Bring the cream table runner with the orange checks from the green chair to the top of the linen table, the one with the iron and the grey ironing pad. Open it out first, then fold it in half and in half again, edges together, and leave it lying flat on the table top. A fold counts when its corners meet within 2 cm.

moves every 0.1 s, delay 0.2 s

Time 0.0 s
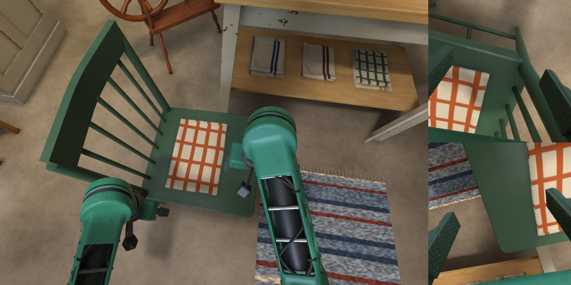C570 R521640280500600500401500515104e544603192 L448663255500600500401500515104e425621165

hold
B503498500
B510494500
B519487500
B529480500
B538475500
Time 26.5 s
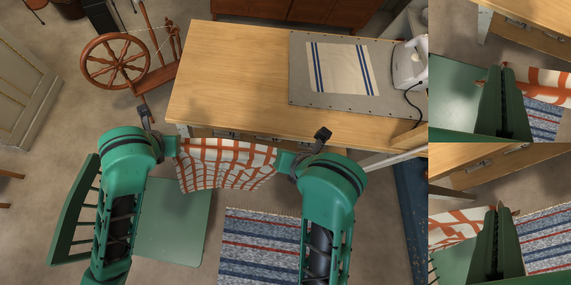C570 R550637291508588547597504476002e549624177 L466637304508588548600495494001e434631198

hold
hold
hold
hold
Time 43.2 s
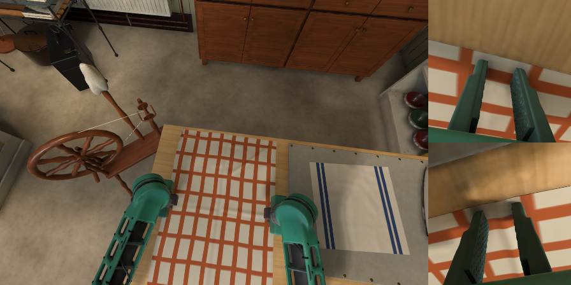C570 R548693251500600500486500401028e549622156 L458694263500600500515500599027e425630174

R500505499500501501490 L500504500499500500490
R500505499500501501490 L500504499500500499490
R500505499499500500490 L500504499500500499490
R500505498499500500491 L499504498500500500491
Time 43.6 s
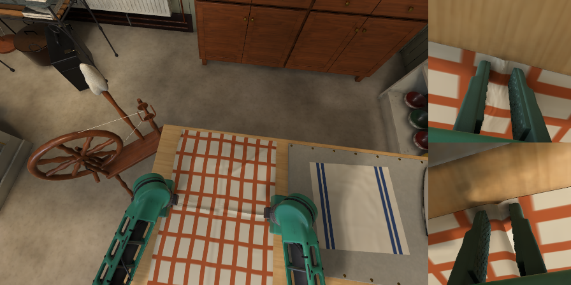C570 R548694251500600500485500401018e549622156 L458694264500600500515500599017e425630175

R500505498500500500493 L499504499500500500494
hold
L499503498499500500495
R500504498499500500495
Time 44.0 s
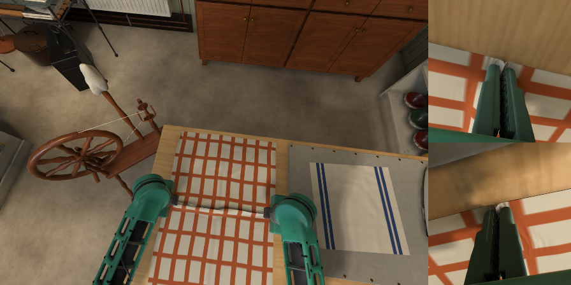C570 R548695251500600500485500401003e549622156 L458695264501600500515499599004e425630174

hold
hold
R500500499 L500499499
R500494500 L500494500
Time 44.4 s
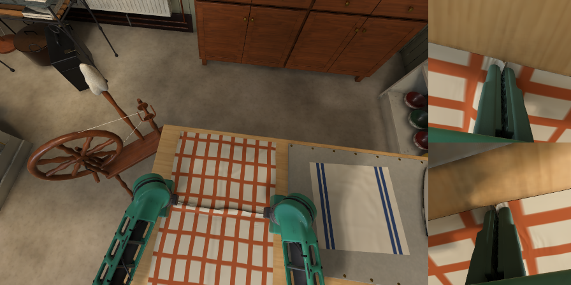C570 R548695251500600500485500401002e549622157 L458695264500600500515500599002e425630175

R500484502 L501484502
R500474506 L501474506
R501465511 L502465510
R501459515 L503458514
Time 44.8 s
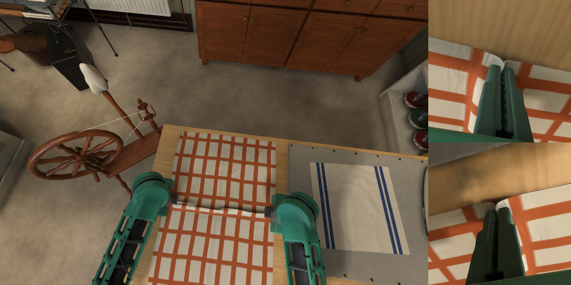C570 R548689252500600500485500401002e549621157 L458689264500600500515500599002e426629176

R503453519 L503453519
R503451522 L503451522
R503449524 L503449524
R504451524500500500500 L503450525
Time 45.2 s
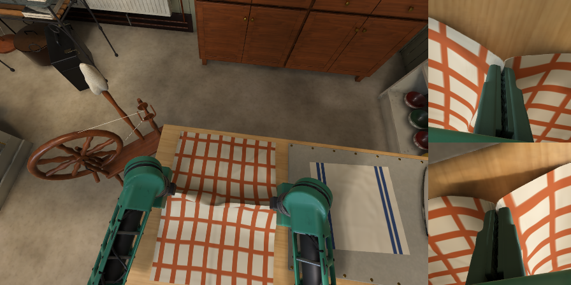C570 R549670259500600500485500401002e549619165 L460670271500600500515500599002e429628185

R504451527502500500500 L504452527502500500500
R505453530503500500500 L504454530503500500500
R505456534504500499500 L505456534505499500500
R505458538506500499500 L505457538506499499500
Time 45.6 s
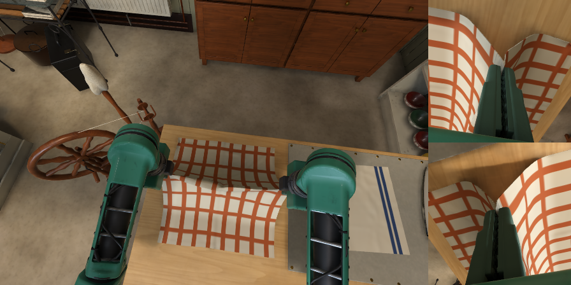C570 R551650270500600502485502401002e549613178 L461650283500600502515498599002e434622198

R505460540508500499500 L506459540507500499500
R506460540508500499500 L506460541508500499500
R506461541508500499500 L506461541509500499500
R506461541508500499500 L506461540509500499500
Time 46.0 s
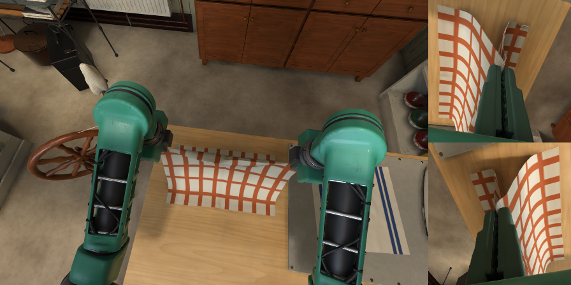C570 R553633286502599511486512402002e549607192 L464632299502599511514489598002e438614212

R505464538508500499500e502491532 L505464537508500499500
R505470531507500499500 L504470531506500499500
R503479522505500499500 L503479522505500499500
R502485514 L502485514
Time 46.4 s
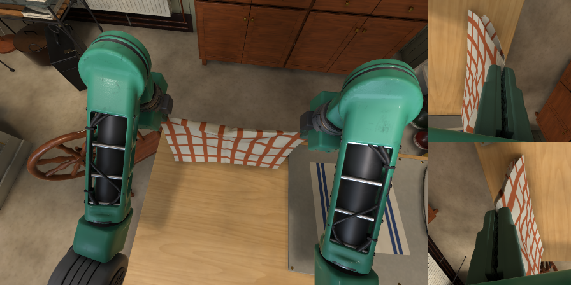C570 R556617302503598522486522403002e550602205 L466617314503598521514479597002e442608225

R501494507 L501494507
R501498502501500500500 L500498503501500500500
R500500500 L500500500
hold
